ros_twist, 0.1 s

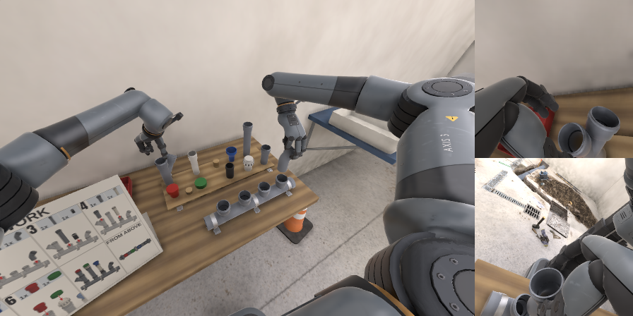R 505 -370 239, 0 1 -100, -100 7 0, 39, tips 17 19 124, 26 75 125, 6 74 124, -14 43 56. L 715 113 193, 0 1 -100, -70 -72 0, 64, tips 17 -6 123, 27 -87 125, 6 -87 125, -13 -40 67. Base. Head -19 41. Camera 130 -28 614, 71 -25 -66, -33 -94 0

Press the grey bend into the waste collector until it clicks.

right_twist: {linear: {x: -0.013, y: -0.011, z: -0.064}, angular: {x: 0.04, y: -0.02, z: 0.49}}
right_gripper: {position: 0.025}
right_thumb: {thumb_x: 0.000, thumb_y: 0.000, thumb_z: 0.000}
right_index: {index_x: 0.000, index_y: 0.000, index_z: 0.000}
right_middle: {middle_x: 0.000, middle_y: 0.000, middle_z: 0.000}
right_ring: {ring_x: 0.000, ring_y: 0.000, ring_z: 0.000}
left_twist: {linear: {x: 0.000, y: 0.000, z: 0.000}, angular: {x: 0.00, y: 0.00, z: 0.00}}
left_gripper: {position: 0.064}
left_thumb: {thumb_x: 0.000, thumb_y: 0.000, thumb_z: 0.000}
left_index: {index_x: 0.000, index_y: 0.000, index_z: 0.000}
left_middle: {middle_x: 0.000, middle_y: 0.000, middle_z: 0.000}
left_ring: {ring_x: 0.000, ring_y: 0.000, ring_z: 0.000}
cmd_vel: {linear: {x: 0.000, y: 0.000}, angular: {z: 0.00}}
head: {pan: 0.00, tilt: 0.00}
